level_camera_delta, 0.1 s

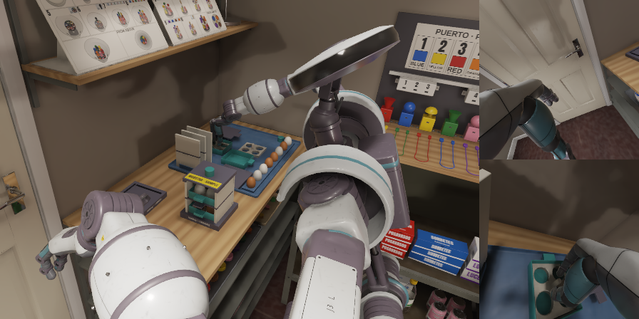R -73 880 1677, 1 100 4, -49 -3 87, 14, tips 21 33 153, 23 82 155, 9 53 86. L -304 627 534, -1 100 0, 96 1 -29, 119, tips 22 14 152, 30 -130 154, 6 -130 154. Base. Camera 931, 3 51 86, 100 -5 0

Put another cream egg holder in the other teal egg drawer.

R500498500500500500499t500501500i500500500m500501505 L500500500 B500500500
